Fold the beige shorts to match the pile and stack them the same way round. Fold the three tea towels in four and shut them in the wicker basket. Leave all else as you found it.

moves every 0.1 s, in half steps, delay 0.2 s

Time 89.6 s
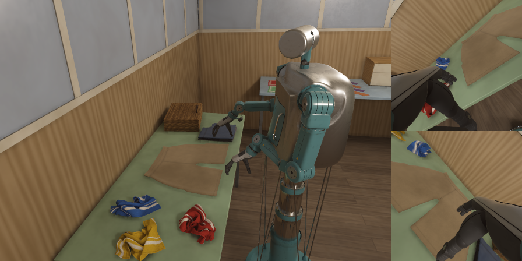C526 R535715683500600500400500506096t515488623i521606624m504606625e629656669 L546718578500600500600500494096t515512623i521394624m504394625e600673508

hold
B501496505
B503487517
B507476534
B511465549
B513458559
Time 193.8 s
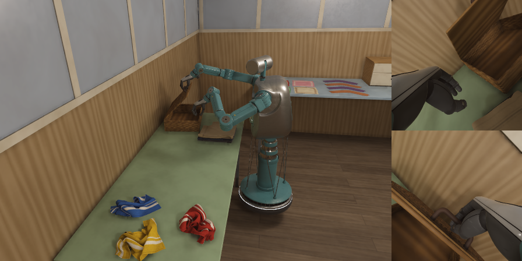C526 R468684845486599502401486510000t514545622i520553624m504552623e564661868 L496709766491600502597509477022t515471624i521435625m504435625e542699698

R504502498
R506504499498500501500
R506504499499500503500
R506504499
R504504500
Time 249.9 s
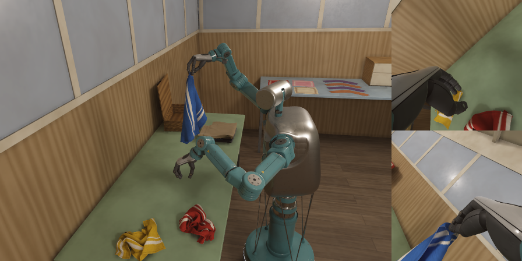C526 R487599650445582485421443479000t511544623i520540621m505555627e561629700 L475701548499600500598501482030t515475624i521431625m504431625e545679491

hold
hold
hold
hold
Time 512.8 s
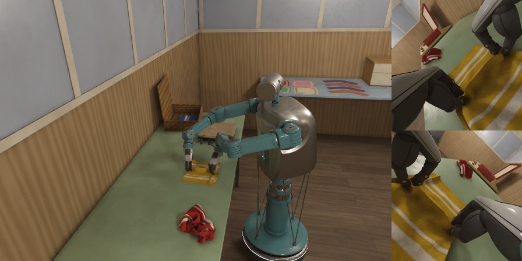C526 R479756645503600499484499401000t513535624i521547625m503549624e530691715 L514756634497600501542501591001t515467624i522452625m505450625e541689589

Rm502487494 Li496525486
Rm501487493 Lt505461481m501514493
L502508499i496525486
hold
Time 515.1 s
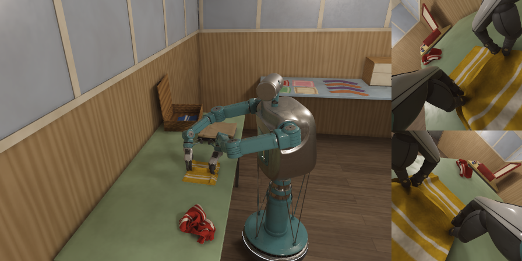C526 R479755645504600499484500401000t513535624i521547625m506550625e530690715 L514755634497600501542501591000t515466624i521452625m504451625e541689589

R500476500 L499478498e496480497
R500476500 L499478498e496474500
R500478500 L500476500e496472500
R500478500 L501478502e496472502
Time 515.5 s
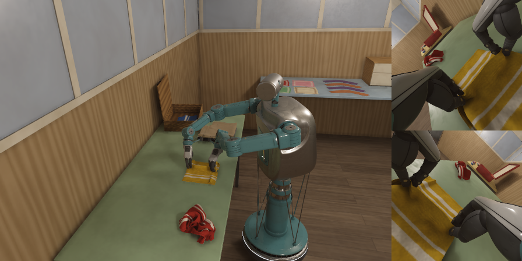C526 R479750645503600499483500401000t513535624i521547625m506550625e529687717 L514750634497600501542501591000t515466624i521452625m504451625e540685588

R500482500 L500482500e498476501
R500488500 L500488500e498480501
R500494500 L500494500
L500498500
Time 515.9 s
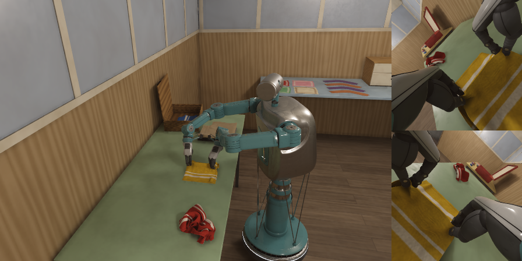C526 R478745645503600499483500401000t513535624i521547625m506550625e529685718 L514745634497600501542501591000t515466624i521452625m504451625e539680589

hold
hold
R500492500 L500492500e500488500
R500482500 L500482500e498476501
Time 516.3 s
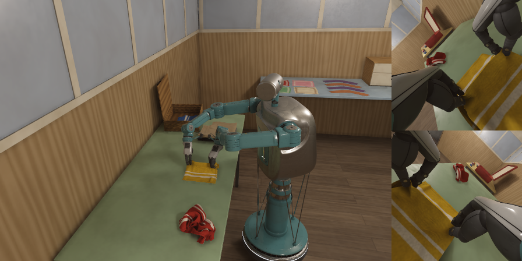C526 R478744645504600499483500401000t513535624i521547625m506550625e529684718 L514744634497600501542501591000t515466624i521452625m504451625e539678589

R500470500 L500470500e498464501
R500464500 L500464500e500462500
R500458500 L500458500e501460497
R500458500 L500458500e501462502
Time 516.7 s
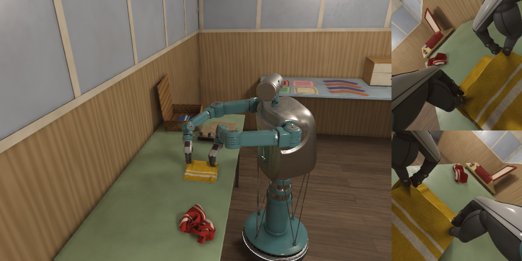C526 R478741645503600499483500401000t513535624i521547625m506550625e529682719 L514740634497600501542501591000t515466624i521452625m504451625e539674589

R500460500 L500458500e503458501
R500458500 L501458502e504462498
R500458500 L501458502e505460497
R500458500 L500460500e507456501
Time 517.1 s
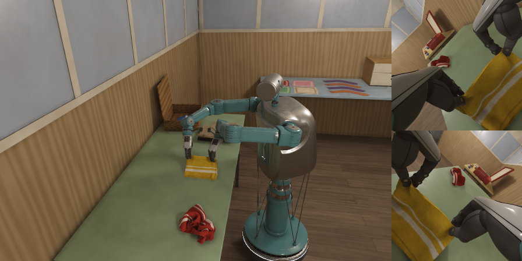C526 R478732645503600499484500401000t513535624i521547625m506550625e528678719 L514731634497600501542501591000t515466624i521452625m504451625e539665589

R498458501 L496460497e508458498
R496460502 L494460496500502500500e509458500
R490464503498506501500 L487462495500506500500e511456495
R487468504496512502500 L479468492498512501500e509466491
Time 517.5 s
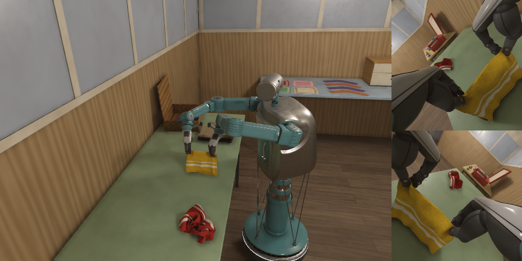C526 R478723645503600499483500401000t513535624i521547625m506550625e528673720 L514723634497600501542501591000t515466624i521452625m504451625e540656589

R484472508496516502500 L473472491496516502500e507474488
R481474507496516502500 L472472487495516503500
R479474508496516502500 L472472487496516502500
R479474508496518502500 L472474487496518502500
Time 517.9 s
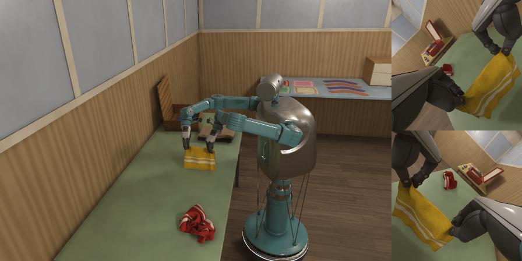C526 R476716646502600497476498403000t513535624i521547625m506550625e528669721 L510715633496600500550502587000t515466624i521452625m504451625e542649588

R479474508496518502500 L470474488496518502500
R481472507496516502500 L470474488496516502500
R481474507496516502500 L471474490497516504500
R481476507497518504500 L470476488497518504500
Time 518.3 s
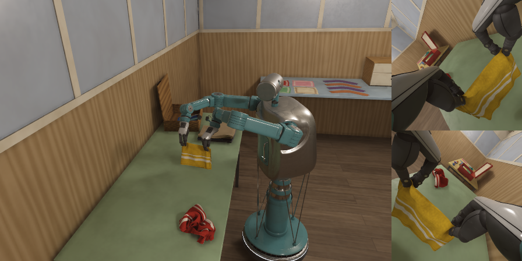C526 R472711647501600495466495406000t513535624i521547625m506550625e529667722 L505710630495600498559505581000t515466624i521452625m504451625e544646584

R481476507497518504500 L468476489497518504500
R483476506497518504500e502478504 L468478489497518504500t505460480
R481478507496518502500e504478503 L468478489497518504500
R481478507497516504500 L468478489497516504500
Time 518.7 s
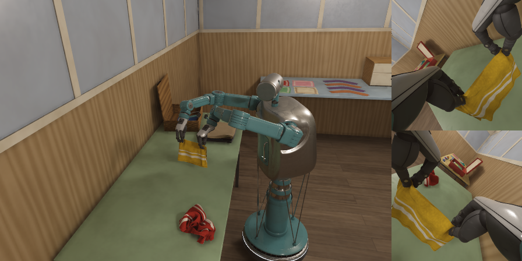C526 R467704649498600492453492412000t513535624i521547625m506550625e529664724 L497704627492600496570508571000t515466624i521451625m504451625e545643581

R481478507495516504500 L466478490497516504500
R483480506497518504500 L466478490495518503500
R483480506497518504500 L466480490497518504500
R485480505497518504500 L465480488497518504500
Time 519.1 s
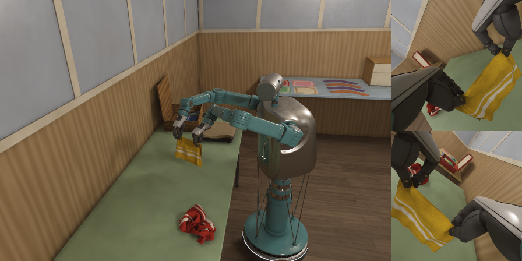C526 R463700650495599490442489419000t513535624i521547625m506550625e530660724 L490700625490599495578511562000t515465624i521451625m504451625e546642577

R483482506497518504500 L465482488497518504500
R482484504497518504500 L464484490497518504500
R484484503497518504500 L464486490498518505500
R484486503497518504500 L464486490498518505500
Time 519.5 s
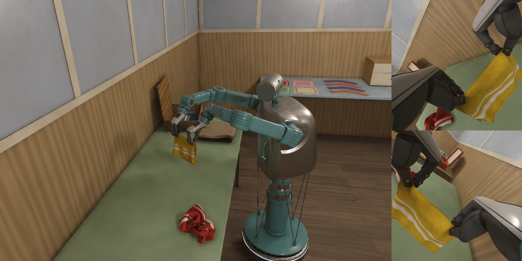C526 R459696651491599489432486428000t513535624i521547625m506550625e531657725 L483695622487599494585515551000t516465624i521451625m504451625e546642574

R484486503497518504500 L464486490497518504500
R484484503497518504500 L464486490497518504500
R484488503498518505500 L464486490498518505500
R485490501498520505500e501480488 L463488491498520505500
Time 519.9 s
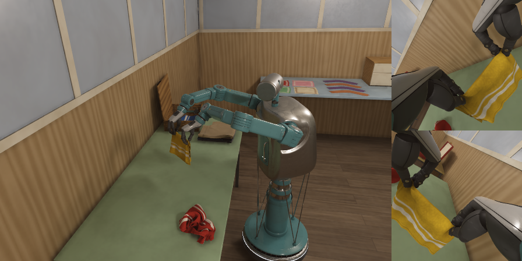C526 R456692652487598488424482438000t513535624i521547625m506550625e531654724 L475692620483598494591518539000t516465624i521451625m504451625e547642572

R485490501500520504500e502480486 L463490491500520504500
R485490501500518504500e503484488 L463490493500518504500
R485492501499518503500e500488487 L463492493498518505500
R485490501497518504500e500488487 L462492494498518505500
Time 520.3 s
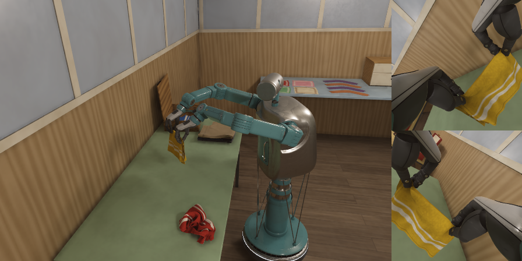C526 R452690652482598489416479449000t513535624i521547625m506550625e532651722 L467689618479598495594521525000t516465624i521451625m504451625e547644569

R485490501498518505500 L463490491500518504500
R487490500498518505500 L465490492500518504500
R488494499499514503500 L471494494500514504500
R491496500501510502500 L478496495499510503500
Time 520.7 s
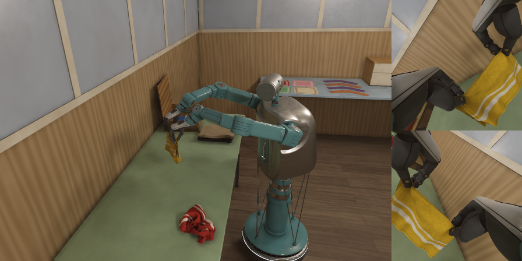C526 R448688653478597490411476461000t513535624i521547625m506550625e532648719 L459688617476597497596524512000t516465624i521451625m504452625e546646568

R496498502501506502500 L488498499
hold
R500500500
hold
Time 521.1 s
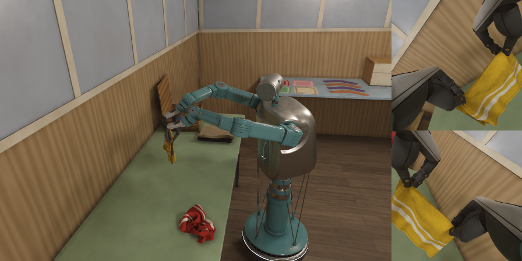C526 R447687652476597492409474468000t513535624i521547625m506550625e532647716 L454687616474597498596526505000t516465624i521451625m504452625e545648569

hold
hold
hold
hold
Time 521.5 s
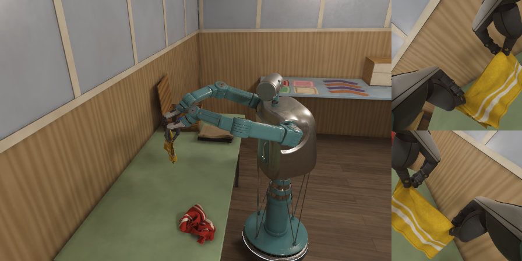C526 R446687652475597492409474469000t513536624i521547625m506550625e532647716 L454687616474597498596526505000t516465624i521451625m504452625e545648569

hold
hold
B500499500
B500495498
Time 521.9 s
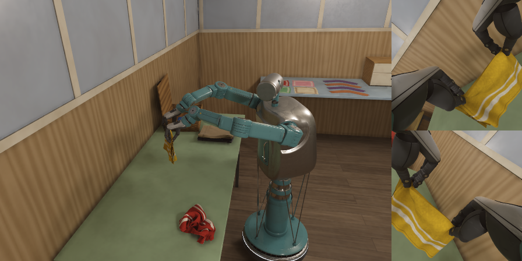C526 R447687652475597492409474469000t513536624i521547625m506550625e532647716 L454687616474597498596526505000t516465624i521451625m504452625e545648569

B499488496
B498480495
L500498504 B498473493
B498467491
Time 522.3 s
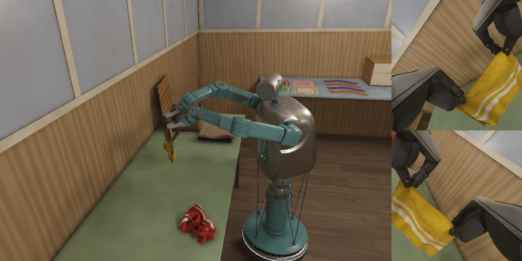C526 R446687655475597492408474469000t513536624i521547625m506550625e532647719 L453687619474597499596526504000t516465624i521451625m504452625e545648572

B497461489
B496456488
B496451487
B496446485
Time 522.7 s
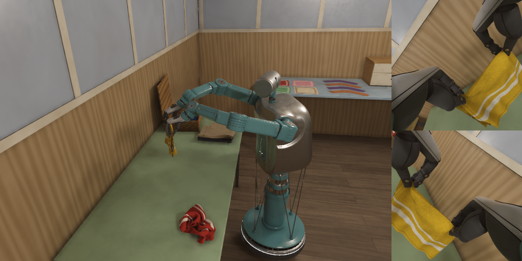C526 R446687675475597493408474472000t513536624i521547625m506550625e534647736 L452687638474597500597526502000t516465624i521451625m504452625e542648588

B495442484
B495438483
B494435482
B494433482
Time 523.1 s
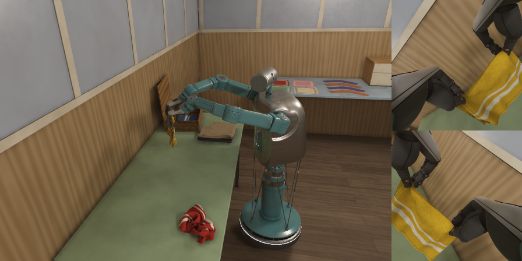C526 R448687707475597494406474476000t513536624i521547625m506550625e538647765 L452687670474597501597526497000t516465624i521451625m504452625e539648616

B494432481
B494431481
B494431481
B494431481
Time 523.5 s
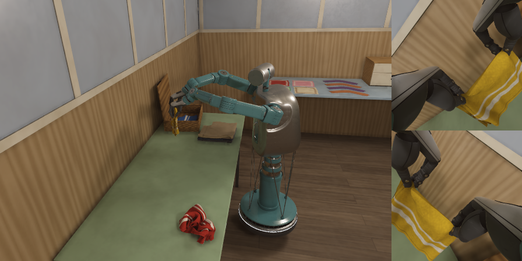C526 R451687748475597495405474481000t513536624i521547625m506550625e545647800 L454687711474597502596526492000t517465624i521451625m504452625e538648652

B494432481
B494434482
B494436482
B495439483
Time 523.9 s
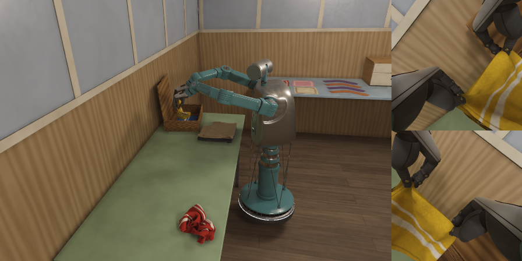C526 R458687790474597497404474487000t513536624i521547625m506550625e554647836 L458687752474597503596526486000t517465624i521451625m504452625e538648689

B495443484
B496448486
B496453487
B497458488
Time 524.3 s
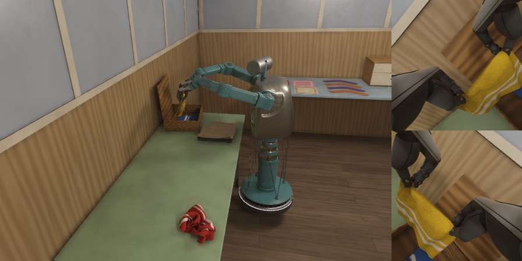C526 R465687827474597498404474492000t513536624i521547624m506550625e564647867 L463687789474597505595526481000t517465624i521451625m504452625e540648721

B497463490
B498469492
B498476493
B498483495
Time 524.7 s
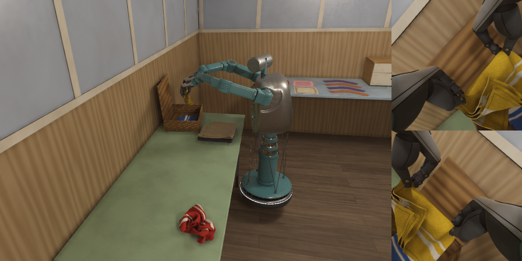C526 R472687852474597499404474496000t512536624i521547625m506550625e572647889 L468687815475597506594526477000t517465624i521451625m504452625e543648744

R499500498 B499489497
hold
hold
hold
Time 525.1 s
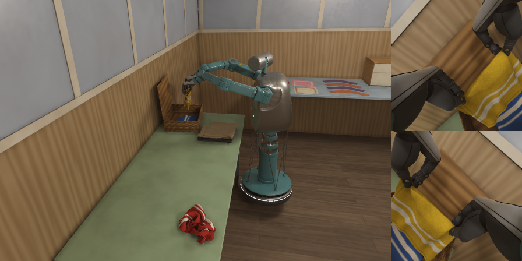C526 R475687863474597500403474497000t512536624i521547624m506550625e576647899 L471686826475597506593526476000t517465624i521451625m504452625e544648754

hold
hold
hold
hold
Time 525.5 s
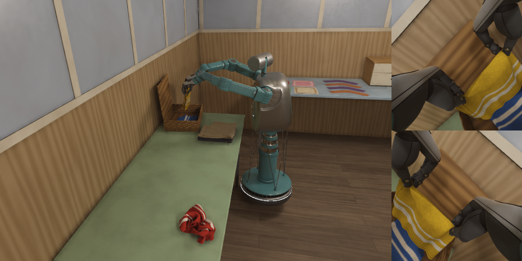C526 R475687863474597500403474497000t512536624i521547624m506550625e576647898 L471686826475597506593526476000t517465624i521451625m504452625e544648753

hold
hold
hold
hold
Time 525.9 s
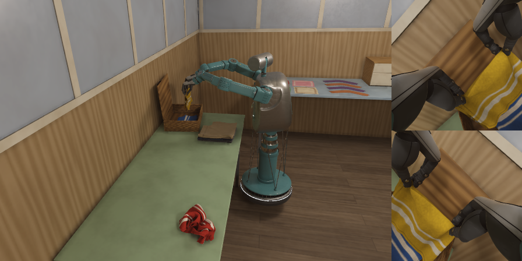C526 R475687863474597500403474497000t512536624i521547624m506550625e576647899 L471687826475597506593526476000t517465624i521451625m504452625e544648754

hold
hold
hold
hold
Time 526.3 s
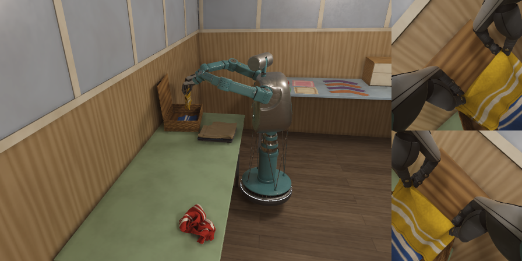C526 R475687863474597500403474497000t512536624i521547624m506550625e576647899 L471687826475597506593526476000t517465624i521451625m504452625e544648754

hold
hold
hold
hold
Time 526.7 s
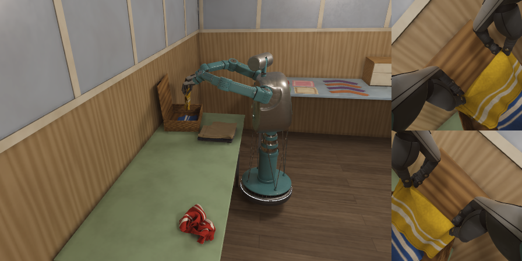C526 R475687863474597500403474497000t512536624i521547624m506550625e576647899 L471687826475597506593526476000t517465624i521451625m504452625e544648754

hold
hold
hold
hold
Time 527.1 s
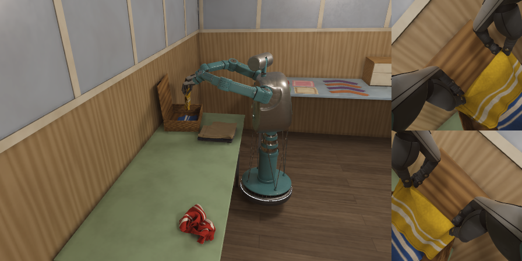C526 R475687863474597500403474497000t512536624i521547624m506550625e576647899 L471687826475597506593526476000t517465624i521451625m504452625e544648754

hold
hold
hold
hold
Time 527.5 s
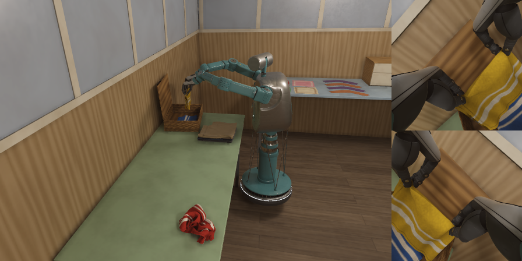C526 R475687863474597500403474497000t512536624i521547624m506550625e576647899 L471687826475597506593526476000t517465624i521451625m504452625e544648754

hold
hold
hold
R494504501501500502500 L494504501501500502500
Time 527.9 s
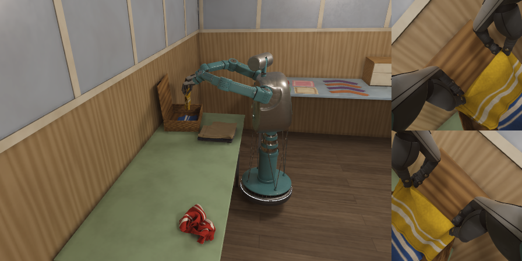C526 R475687863474597500403474497000t512536624i521547624m506550625e576647899 L471687826475597506593526476000t517465624i521451625m504452625e544648754

R487508502500500504500 L487508502500500504500
R481514502501500506500 L481516502501500506500
R476518505501500506500 L478518504502500508500
R473520504500500509500 L475520503500500509500
